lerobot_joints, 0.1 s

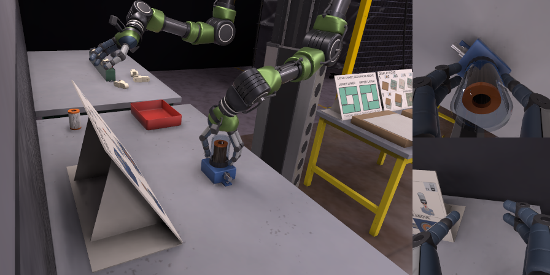R joints 20 3 102 53 -69 56, 647 -320 275, 80 -14 -59, -17 -99 0, 69, tips 0 -44 146, 12 43 147, -12 43 147. L joints -7 13 71 38 -73 102, 549 95 68, 0 1 -100, 21 -98 -1, 61, tips 0 40 146, 12 -39 147, -12 -39 147. Torso joints 832. Base. Camera 1246 554 523, -73 -54 -43, -62 78 7
{"right_j1.pos": 20.3, "right_j2.pos": 3.3, "right_j3.pos": 102.2, "right_j4.pos": 53.0, "right_j5.pos": -69.0, "right_j6.pos": 55.7, "right_grip.pos": 55, "right_thumb_x.pos": 0.0, "right_thumb_y.pos": -43.6, "right_thumb_z.pos": 145.6, "right_index_x.pos": 11.5, "right_index_y.pos": 42.8, "right_index_z.pos": 146.7, "right_middle_x.pos": -11.5, "right_middle_y.pos": 42.8, "right_middle_z.pos": 146.7, "left_j1.pos": -7.5, "left_j2.pos": 12.6, "left_j3.pos": 71.4, "left_j4.pos": 38.5, "left_j5.pos": -72.5, "left_j6.pos": 101.5, "left_grip.pos": 49, "left_thumb_x.pos": 0.0, "left_thumb_y.pos": 39.8, "left_thumb_z.pos": 145.7, "left_index_x.pos": 11.5, "left_index_y.pos": -38.9, "left_index_z.pos": 146.7, "left_middle_x.pos": -11.5, "left_middle_y.pos": -38.6, "left_middle_z.pos": 146.7, "t1.pos": 832.1, "forward.pos": 0.0, "left.pos": 0.0, "turn_left.pos": 0.0}

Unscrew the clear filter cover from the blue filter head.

{"right_j1.pos": 20.3, "right_j2.pos": 3.2, "right_j3.pos": 102.2, "right_j4.pos": 53.0, "right_j5.pos": -69.0, "right_j6.pos": 55.7, "right_grip.pos": 55, "right_thumb_x.pos": 0.0, "right_thumb_y.pos": -43.9, "right_thumb_z.pos": 145.6, "right_index_x.pos": 11.5, "right_index_y.pos": 43.1, "right_index_z.pos": 146.8, "right_middle_x.pos": -11.5, "right_middle_y.pos": 43.1, "right_middle_z.pos": 146.8, "left_j1.pos": -7.0, "left_j2.pos": 20.7, "left_j3.pos": 59.8, "left_j4.pos": 38.0, "left_j5.pos": -93.0, "left_j6.pos": 71.1, "left_grip.pos": 49, "left_thumb_x.pos": 0.0, "left_thumb_y.pos": 39.7, "left_thumb_z.pos": 145.8, "left_index_x.pos": 11.5, "left_index_y.pos": -39.3, "left_index_z.pos": 146.7, "left_middle_x.pos": -11.5, "left_middle_y.pos": -38.4, "left_middle_z.pos": 146.8, "t1.pos": 832.1, "forward.pos": 0.1, "left.pos": 0.0, "turn_left.pos": 0.0}
